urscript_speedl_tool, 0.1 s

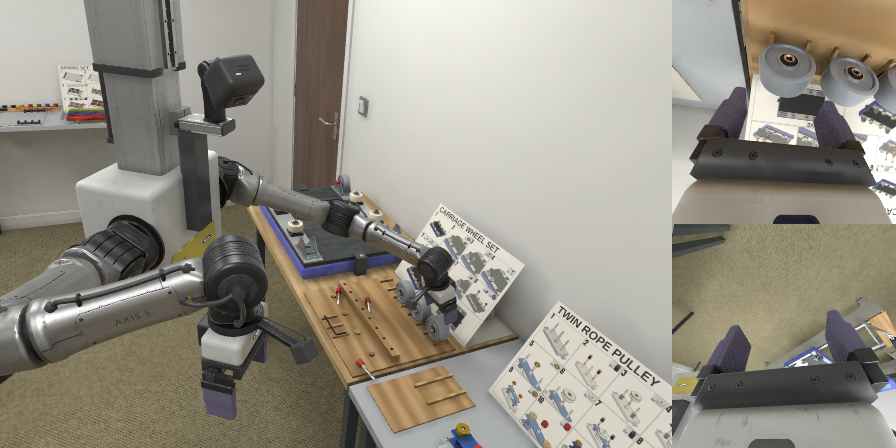R -101 494 472, 0 100 0, -24 0 -97, 94. L 360 821 1085, 29 95 12, -39 0 92, 84. Base. Camera 932, 3 46 89, 100 -7 0

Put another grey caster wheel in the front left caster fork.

speedl(in_tool([0.000, 0.000, 0.000, 0.00, 0.00, 0.00]), a=5) # right
rq_move(0) # right
speedl(in_tool([0.033, 0.000, 0.106, 0.00, 0.00, 0.00]), a=5) # left
rq_move(27) # left
set_base([0.000, 0.000, 0.00])
